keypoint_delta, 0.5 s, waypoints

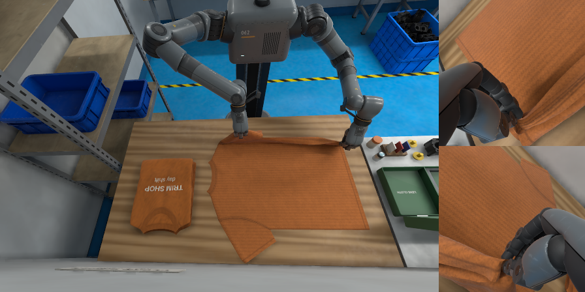R 46 810 518, -1 98 19, 5 19 -98, 0, tips 16 44 121, 24 55 124, 6 54 124, -13 51 121. L 537 892 484, 3 98 22, 19 -22 96, 0, tips 14 -49 119, 24 -52 123, 6 -55 124, -13 -50 121. Base. Camera 957, -7 87 48, 100 8 0

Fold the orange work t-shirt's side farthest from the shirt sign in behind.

R499496455500498506500499507t506532481i498479490m500490495r500500500 L500499481498496509500498509t508472483i498519490m500513494r500501500 B500500500
